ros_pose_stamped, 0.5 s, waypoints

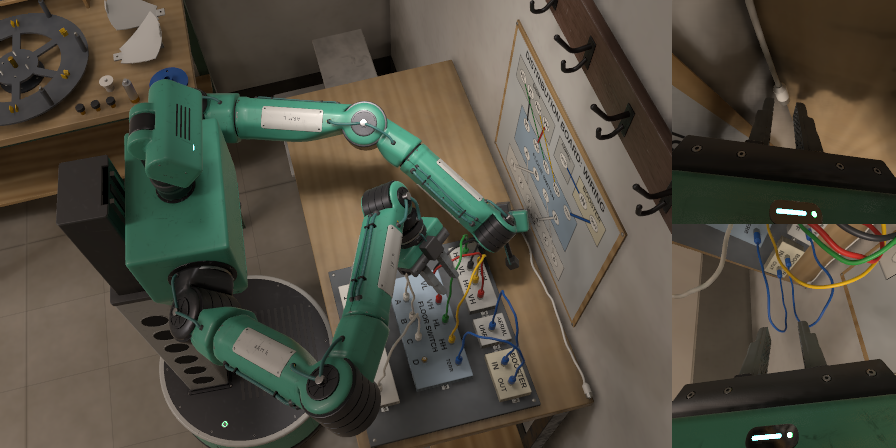R 547 -265 294, 45 -48 -75, 73 68 0, 32. L 788 -1 19, 43 55 -71, -90 28 -32, 23. Base. Camera 351 -818 1542, 0 50 -87, 98 -16 -9
right_pose: {position: {x: 0.5466, y: -0.2653, z: 0.2942}, orientation: {x: 0.371, y: 0.860, z: -0.141, w: 0.321}}
right_gripper: {position: 0.0323}
left_pose: {position: {x: 0.7882, y: -0.0007, z: 0.0191}, orientation: {x: -0.594, y: 0.710, z: 0.081, w: 0.370}}
left_gripper: {position: 0.0232}
base: {forward: 0.0000, left: 0.0000, turn_left: 0.000}

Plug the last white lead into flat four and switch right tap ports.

right_pose: {position: {x: 0.5470, y: -0.2653, z: 0.2940}, orientation: {x: 0.371, y: 0.860, z: -0.141, w: 0.321}}
left_pose: {position: {x: 0.7905, y: -0.0007, z: 0.0178}, orientation: {x: -0.598, y: 0.705, z: 0.082, w: 0.372}}
